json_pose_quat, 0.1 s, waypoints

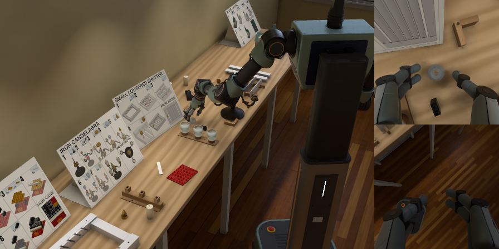R 464 -216 280, 35 2 -94, 32 -94 10, 35, tips 0 -26 146, 12 26 147, -12 25 146. L 463 548 50, 25 21 -95, 63 -77 0, 61, tips 0 40 146, 12 -39 147, -12 -39 147. Base. Camera -1765 718 1424, 84 -5 -54, -6 -100 0
{"right": {"position": [0.464, -0.216, 0.280], "rotation": [0.020, 0.969, 0.169, 0.179], "gripper": 0.035, "thumb": [0.000, -0.026, 0.146], "index": [0.012, 0.026, 0.147], "middle": [-0.012, 0.025, 0.146]}, "left": {"position": [0.463, 0.548, 0.050], "rotation": [0.057, -0.929, -0.331, -0.156], "gripper": 0.061, "thumb": [0.000, 0.040, 0.146], "index": [0.012, -0.039, 0.147], "middle": [-0.012, -0.039, 0.147]}, "base": [0.000, 0.000, 0.000]}

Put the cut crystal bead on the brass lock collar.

{"right": {"position": [0.465, -0.216, 0.279], "rotation": [0.021, 0.969, 0.171, 0.179], "thumb": [0.000, -0.027, 0.145], "index": [0.012, 0.026, 0.146]}, "left": {"position": [0.464, 0.548, 0.031], "rotation": [0.057, -0.930, -0.328, -0.157], "gripper": 0.062, "index": [0.012, -0.040, 0.147]}}
